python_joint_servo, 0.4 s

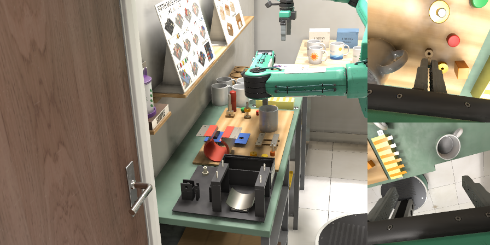R joints 137 64 -120 104 112 -98 37, 516 -398 306, 0 0 -100, 0 -100 0, 110. L joints 87 11 -92 93 87 -88 88, 536 -60 78, 0 0 -100, 9 -100 0, 4. Torso joints 564. Base. Camera 69 1851 849, 38 -84 -39, -92 -38 -7
right.servo_j([2.398, 1.110, -2.102, 1.821, 1.956, -1.707, 0.643])
right.gripper.move(0.110)
left.servo_j([1.517, 0.188, -1.598, 1.632, 1.515, -1.537, 1.536])
left.gripper.move(0.004)
torso.move(0.564)
base.move(0.000, 0.000, 0.000)

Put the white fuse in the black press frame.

left.servo_j([1.525, 0.188, -1.590, 1.632, 1.525, -1.548, 1.536])
left.gripper.move(0.000)
